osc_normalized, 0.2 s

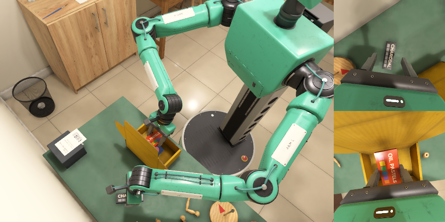R 593 35 131, 34 11 -93, 31 -95 1, 56. L 789 184 85, 26 -12 -96, -39 -92 1, 72. Base. Camera 810 404 1034, -31 -44 -84, -87 48 7

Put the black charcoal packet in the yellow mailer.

[0.001, -0.002, 0.000, 0.000, 0.000, 0.000, 0.04, -0.002, -0.002, -0.009, 0.000, 0.000, 0.000, -0.31, 0.000, 0.000, 0.000]
